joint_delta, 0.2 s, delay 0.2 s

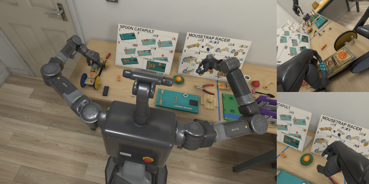R joints 74 67 -44 107 83 -73 44, 517 -278 208, 0 41 -91, 100 0 0, 19, tips 15 23 124, 15 71 126, 6 43 74, -10 41 66, -22 40 59. L joints 103 62 -105 63 136 -83 -95, 504 412 75, 2 -3 -100, 0 100 -3, 17, tips 17 -25 106, 18 -68 108, 6 -45 63, -10 -42 56, -22 -42 51. Torso joints 215. Base. Camera -267 -39 1023, 55 10 -83, 21 -98 2

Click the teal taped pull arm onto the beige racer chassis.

R500500500500500500500499t500500500i500500500m500500499r500500500l500500499 L495501501502500504498485t500499499i500503499m500500501r500500500l500500500 B500500500
